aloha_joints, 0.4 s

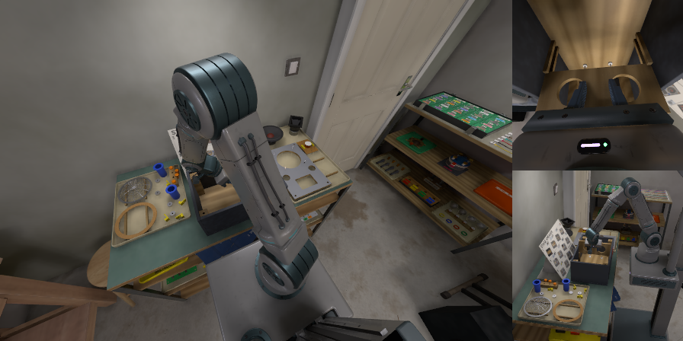R joints -22 24 -2 126 -42 52 143, 431 10 1007, -1 -57 -82, 100 -1 0, 41. Torso joints 591. Base. Camera -7 118 1598, 58 -27 -77, -42 -91 0
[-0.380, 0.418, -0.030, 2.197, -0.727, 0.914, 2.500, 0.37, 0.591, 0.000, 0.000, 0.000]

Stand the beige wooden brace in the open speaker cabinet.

[-0.392, 0.479, -0.043, 2.204, -0.756, 0.861, 2.553, 0.28, 0.591, 0.000, 0.000, 0.000]
